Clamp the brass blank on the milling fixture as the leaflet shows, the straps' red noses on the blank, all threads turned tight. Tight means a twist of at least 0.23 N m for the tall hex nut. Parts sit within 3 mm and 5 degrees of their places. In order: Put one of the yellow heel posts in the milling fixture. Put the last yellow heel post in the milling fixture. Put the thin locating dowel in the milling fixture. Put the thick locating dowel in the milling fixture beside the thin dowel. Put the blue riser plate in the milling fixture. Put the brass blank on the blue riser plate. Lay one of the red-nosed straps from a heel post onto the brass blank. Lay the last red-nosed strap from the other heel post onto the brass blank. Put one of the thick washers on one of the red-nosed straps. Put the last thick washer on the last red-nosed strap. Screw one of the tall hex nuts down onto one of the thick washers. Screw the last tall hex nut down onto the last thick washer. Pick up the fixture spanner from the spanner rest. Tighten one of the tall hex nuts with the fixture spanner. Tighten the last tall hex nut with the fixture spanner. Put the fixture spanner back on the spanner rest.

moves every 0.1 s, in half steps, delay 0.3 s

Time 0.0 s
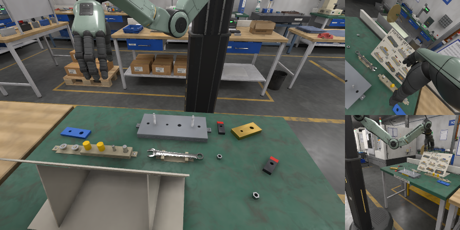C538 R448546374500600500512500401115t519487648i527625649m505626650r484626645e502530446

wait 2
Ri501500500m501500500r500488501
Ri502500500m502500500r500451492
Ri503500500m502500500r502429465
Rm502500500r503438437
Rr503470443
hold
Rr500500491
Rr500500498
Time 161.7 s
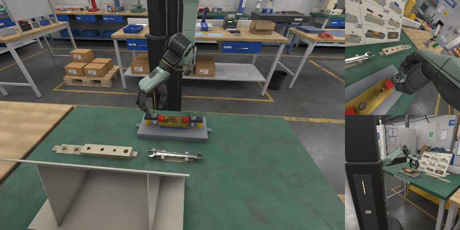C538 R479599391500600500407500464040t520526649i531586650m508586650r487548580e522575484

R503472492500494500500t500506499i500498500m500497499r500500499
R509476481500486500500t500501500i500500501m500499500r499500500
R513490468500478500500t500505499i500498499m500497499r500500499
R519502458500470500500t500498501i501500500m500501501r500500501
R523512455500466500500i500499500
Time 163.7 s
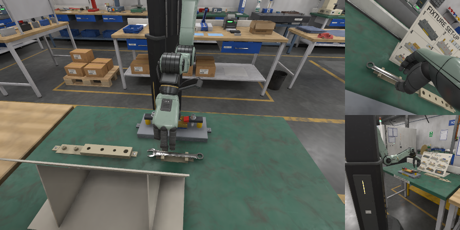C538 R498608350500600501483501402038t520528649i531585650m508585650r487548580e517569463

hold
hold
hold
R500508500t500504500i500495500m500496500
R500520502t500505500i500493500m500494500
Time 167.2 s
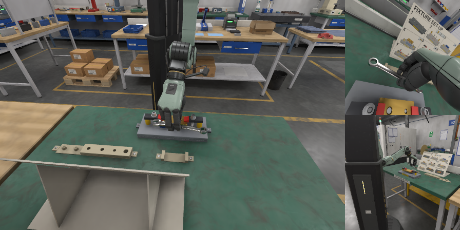C538 R503600368506600496459499409011t519539649i532568650m509570650r487551567e521573478

R504530515500506498500
R501520504502502500500
R500506500
hold
hold
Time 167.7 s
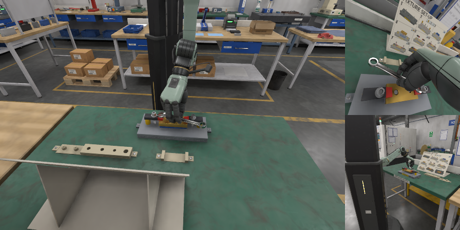C538 R505603378509599494446500416011t519539649i532568650m509570650r487551567e524575490

R491498505498502498500
R483498507499504496500t506533487m498485493
R481498507
R483500503
R487500504
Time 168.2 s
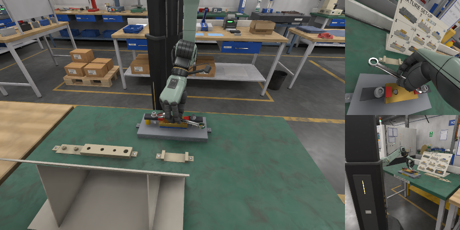C538 R504603378510599494445500417011t519539649i532568650m509570650r487551567e524575490

R487500504
R483500505
R485498506
R487498504
R491500505
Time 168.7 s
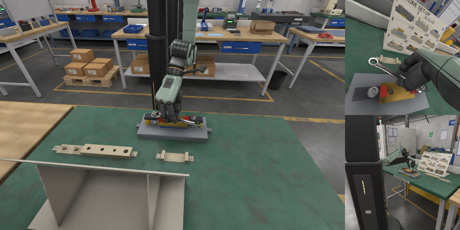C538 R500603379510599494445501417011t520539649i532568650m509570650r487551567e523575490

R495500503
hold
hold
R496498497500506500500t507533487i495482492
R495498493500512500500
R492498489500522500500
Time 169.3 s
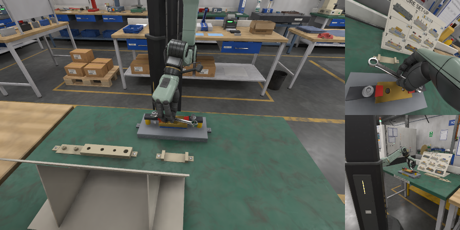C538 R498603380510599494444501417011t520539649i532568650m509570650r487551567e523575491

R488498486500528502500
R484498485500532502500
R482500485500534500500
R482500485500534500500
R482498487500534500500
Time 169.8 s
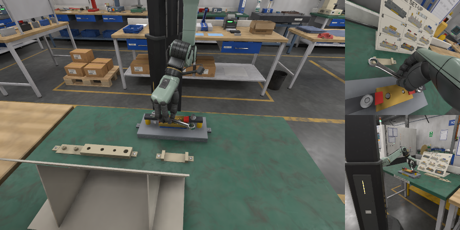C538 R496603378509599492433500426011t520538649i530568650m509570650r487551567e523575488

R480498489500534500500
R480498489500534500500
R479500491502534500500
R477498492502534500500
R477498492500534500500
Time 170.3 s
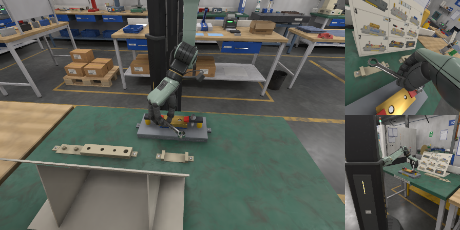C538 R491603373506599489413500451011t520538649i530568650m509570650r487551567e522574479

R477498494500534500500
R476498496502534500500
R476498498502534500500
R476498500500532500500
R475498502500530500500
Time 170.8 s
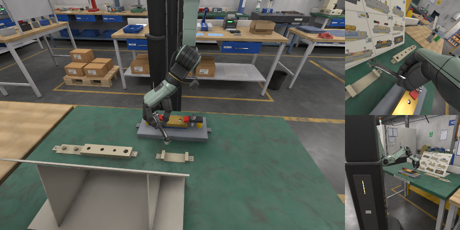C538 R486603370504599488403501477011t520538649i530568650m509570650r487551567e522572470

R481498503502524500500
R488500502502516500500
R491500503
hold
R495498503500502500500
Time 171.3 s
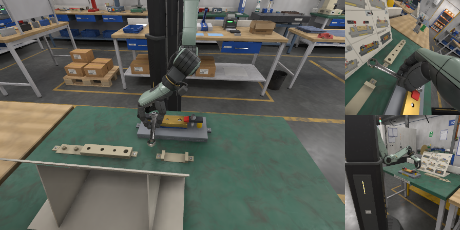C538 R480603369500599488400501507011t520538649i529568650m509570650r487551567e520569461

hold
Ri498483493
hold
R495498503500504500500
R491500505500510500500
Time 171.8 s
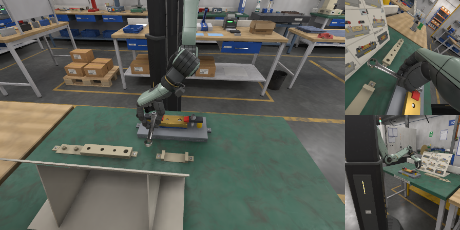C538 R479603369499599488401501512011t520538649i530568650m509570650r487551567e520568460

R485500504500518500500
R481500505502524500500
R483498505502520500500
R487498506500514500500
R491500505500508500500
Ri497485494m498486493
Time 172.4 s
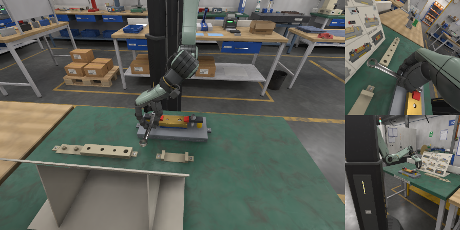C538 R477603370498599488402501522011t520538649i531567650m509570650r487551567e519567456

R495498503
hold
hold
R495498503500504500500
R491498505500510500500
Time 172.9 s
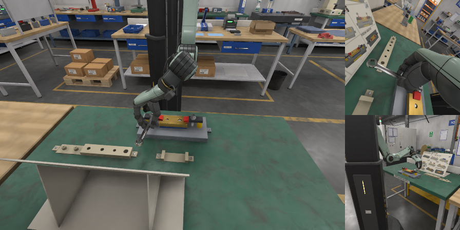C538 R475603370497599488405501531011t520538649i532567650m508570650r487551567e519566455

R487500506500516500500
R480500509500522500500
R480498509502522500500
R485498508502516500500
R491500507500510500500
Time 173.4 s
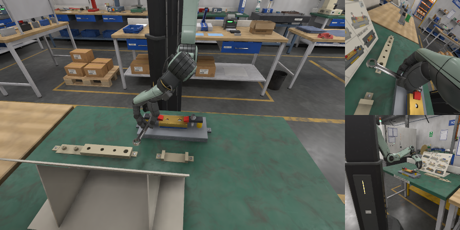C538 R474603370496599488407501537012t520537649i532567650m508570650r487551567e518565453

hold
R495498505
hold
hold
R497500504500498500500
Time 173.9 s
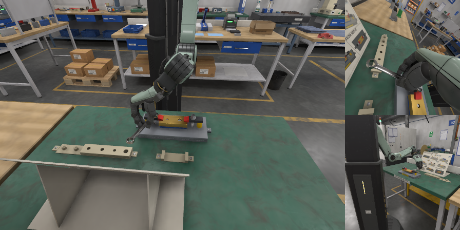C538 R472603371495599489412501548012t520537649i532567650m508570650r487551567e517564450

R502500502500492500500
R503498496500490500500
R502498486500490500500
R501498472
R497496455t507534486i496484493
R499488457500498500500
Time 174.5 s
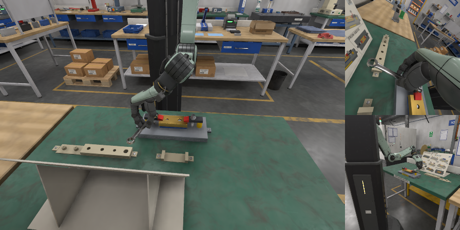C538 R472603371495599489410501544011t520538649i532567650m508570650r487551567e517564451

R504474474500496500500
R528466490500488500500
R557468501498478500500i495482493m499487494
R578480505498468500500
R586492504500464500500
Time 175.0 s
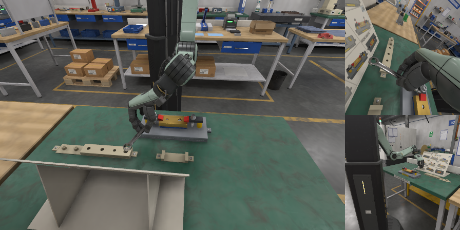C538 R472601362495599489409500541011t521538649i532569650m508570650r487551567e517560444

R591496501500464500500t504532487i497480492
R591494501500462500500
R591494503500462498500
R590494505500464498500
R591494503500464500500
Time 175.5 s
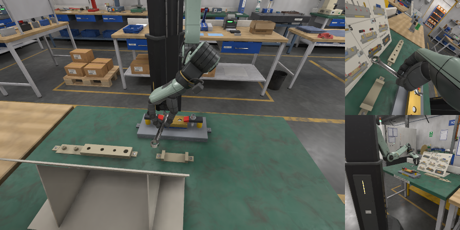C538 R493596363498599488401500513011t522539648i530570651m507569650r487551567e525565452

R591494503500462500500
R591496503500462498500
R591498503500464498500t502532487i497479491
R583510501500466498500
R571530501500470498500
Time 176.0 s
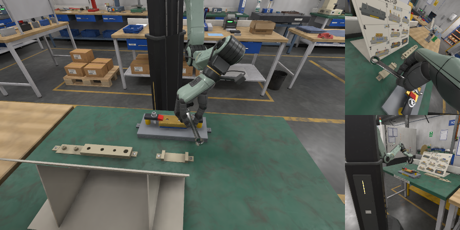C538 R518594363502599488403499477011t522539648i531570651m507569650r487551567e531568460

R548542502500480498500
R522540500
R504526501498498498500
hold
hold
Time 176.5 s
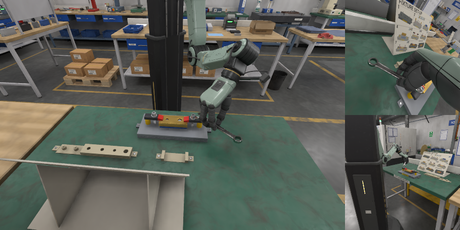C538 R538599364505599490413500451011t520539648i533568650m507570650r487551567e535570466

R500498500500500500500
hold
R495500503502500502500
R489500508504502503500
R486500512504502503500
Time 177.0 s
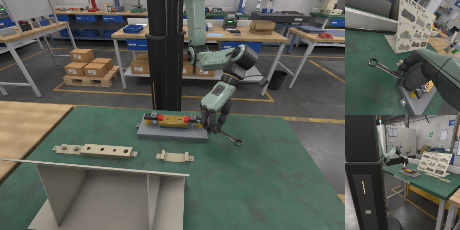C538 R540603364506599490414500449011t520539648i533568650m507570650r487551567e534571467

R486500512
R488498510
R490498509
R490500509
R488500510
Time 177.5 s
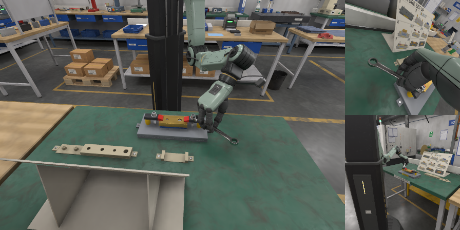C538 R537603366505600492413500450011t520539648i533568650m507571650r487551567e534571468

R488500510
R490500509
R493498507
hold
Rt505532487i493480491
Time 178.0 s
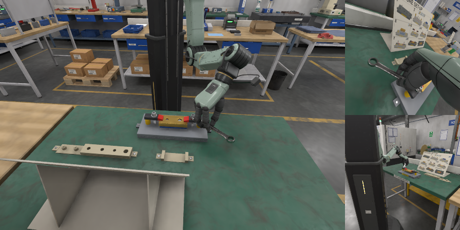C538 R534603368505600491413500450011t520539648i533568650m507571650r487551567e532572471

hold
hold
R498500502500502500500
R494500501500508500500
R490498498500516500500
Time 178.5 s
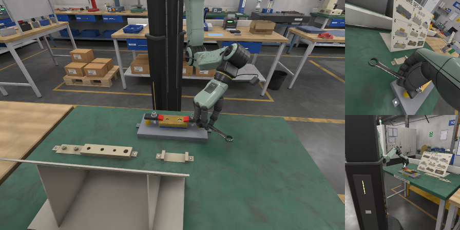C538 R534603369505600491413500450011t519539648i529569650m507571650r487551567e532572472

R485500495502524500500
R481500493502528500500
R479500493500530500500i499480492
R479498494500532500500
R478498496502532500500
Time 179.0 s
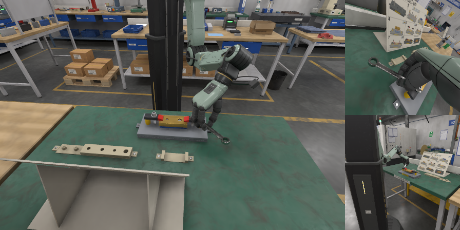C538 R531603367504600491408500462011t519539648i528568650m507571650r487551567e533571468

R478498496500532500500
R476498496500532500500
R478498498502530500500
R480498499502528500500t504532487m500486493
R484498501500522500500
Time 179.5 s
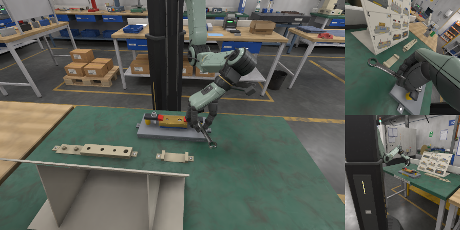C538 R526603365501599490400500490011t520538648i531568650m507570650r487551567e534568460

R488498502500516500500
R492498501500510500500
hold
hold
R502498502500494500500
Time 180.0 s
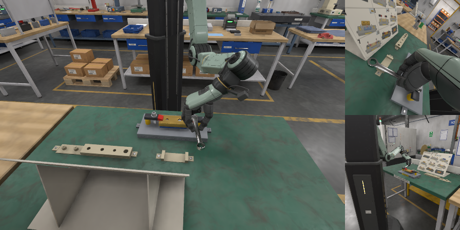C538 R521603365499600490401500511011t519538648i531567650m509570650r487551567e534565454

R506498501500488500500
R511500494500488500500
R513500484500492500500
R513498468500496500500
R515494460
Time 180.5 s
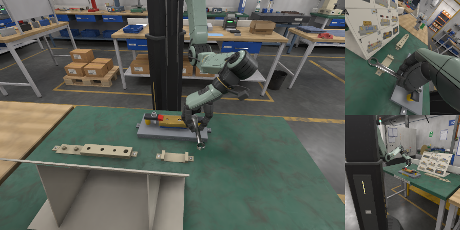C538 R522603365499600490400500508011t520538648i531567650m508570650r487551567e534566454

R513480470500496500500
R510466487500494500500
R512464504498486500500
R518470515498476500500
R523482520500468500500
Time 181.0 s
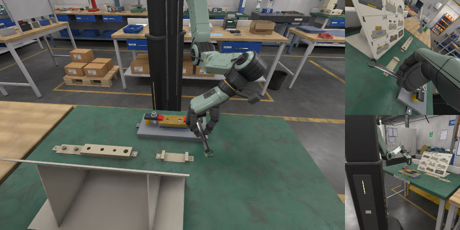C538 R525601357499600491400500503011t519538648i531567650m509570650r487551567e536562448

R527488521500464500500
R527490523500462500500
R526490525500462500500
R526488525500462500500
R527488523500462500500
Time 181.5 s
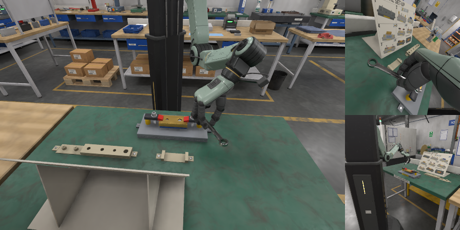C538 R531595362502600491403500476011t519538648i531567650m508570650r487551567e536566455

R529490523500462498500
R529490523500464498500
R527490523500464500500
R527490523500462500500
R527500523500462500500
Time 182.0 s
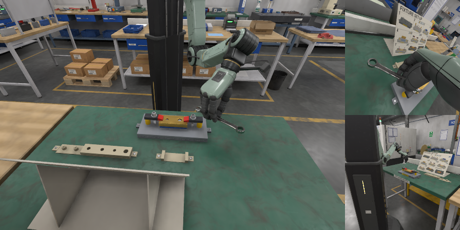C538 R539592368505600492418500442011t519538648i531567650m508570650r487551567e534570467

R525512520500464498500
R521534518500470498500
R516552515500478500500
R509554510500488500500
R504542503498496498500
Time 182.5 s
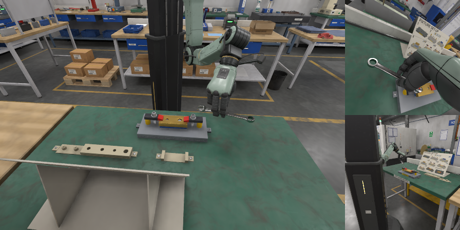C538 R547593374507600495443500417011t519538648i531567650m508570650r487551567e531573477

R500522500
hold
R500500502500500500500
hold
R500498500
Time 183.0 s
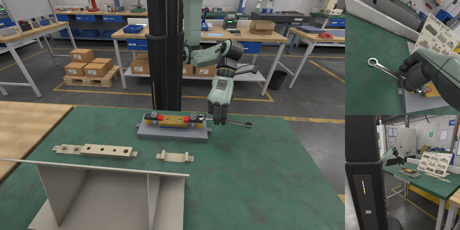C538 R549603376508600495450500413011t519538648i531567650m508570650r487551567e529574484

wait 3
R500498500
hold
hold
R492498499500504500500
R486500498500508500500
R482500499500508500500
R480500501500506500500
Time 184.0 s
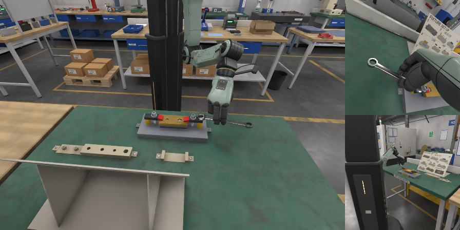C538 R548603376508600495450500413011t519538648i531567650m508570650r487551567e529574484

R481500503
R485498504
R485498504
R485500504
R485500504
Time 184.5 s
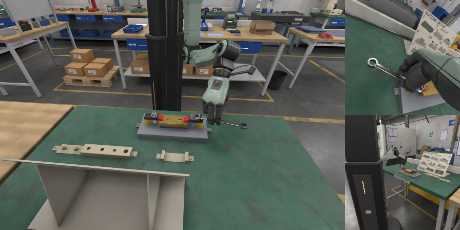C538 R544603376508600495446500416011t519538648i531567650m509570650r487551567e528575484

R488498502
hold
hold
R498500502
hold
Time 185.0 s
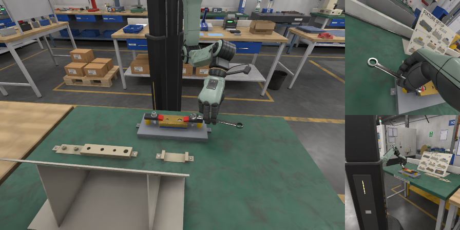C538 R540603376508600495446500416011t519538648i531567650m509570650r487551567e527575486

R498498502500502502500
R496498497500506502500
R495500493502512500500
R490500488502522500500
R486498484500530500500
R484498483500534500500
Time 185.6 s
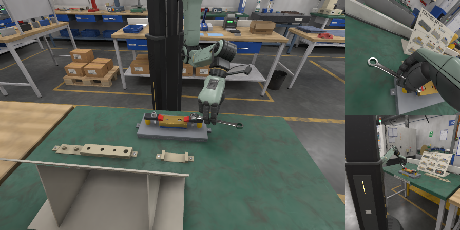C538 R540603376507600494444499417011t520538648i531567650m509570650r487551567e527575486

R481498483500534500500t506533488
R479498480500534502500
R479500482500534502500
R478498484500534500500
R478498486500534500500
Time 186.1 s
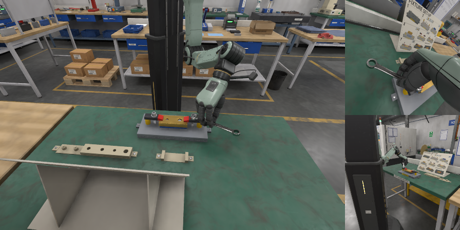C538 R536603371506600493422500437012t519537649i531566650m509570650r487551567e530573478

R481498491500526502500
R485498493500518502500
hold
R492498499
hold
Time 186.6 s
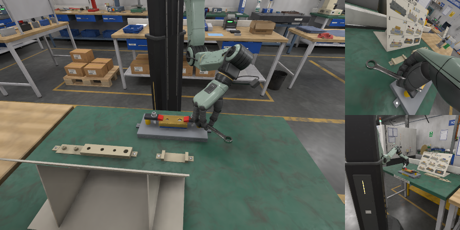C538 R532603368504600491408500460012t519536649i530565650m509569650r487551567e533571469

hold
R496498501500496500500
R500498502500492500500
R506498499500492502500
R513498494500492502500t506534487m499488495
R523498483
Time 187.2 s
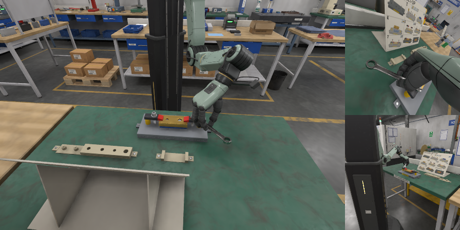C538 R532603368504600491408500462012t519536649i531565650m509569650r487551567e533571468

R531496473t507535486m499488494
R527486474
R515472484500498500500
R484460497500496498500
R454456511500494498500t506534487
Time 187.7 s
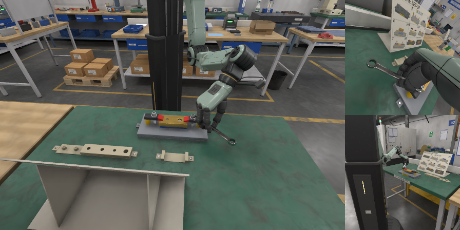C538 R535603366504600492410499456012t519537649i531566650m509569650r487551567e535570466

R426472516498490500500
R408494519500488500500
R399508520500488500500
R399514520500488500500
R408522519500488502500
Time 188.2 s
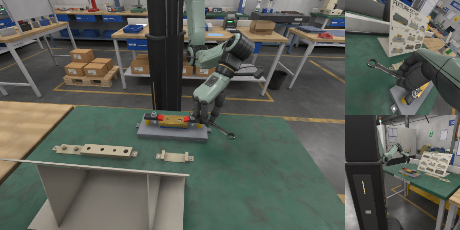C538 R529594365504600492413500451011t520537649i531567650m509569650r487551567e532570465

R420526517498490502500
R447528512
R477528504500498502500
R494518501
R500506500
